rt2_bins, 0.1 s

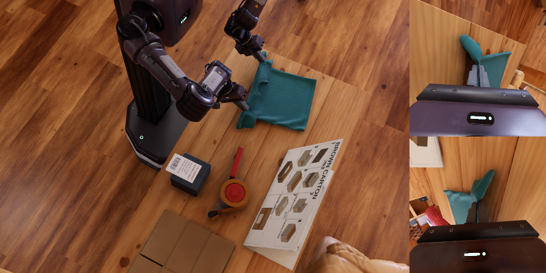R 415 -51 63, 61 13 -78, -76 -17 -62, 4. L 365 190 62, 61 14 -78, 76 16 63, 4. Base. Camera 713 -864 1624, -21 36 -91, 86 51 0

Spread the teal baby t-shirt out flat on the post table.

0 123 127 125 129 125 128 242 124 127 124 129 126 128 243 128 128 128
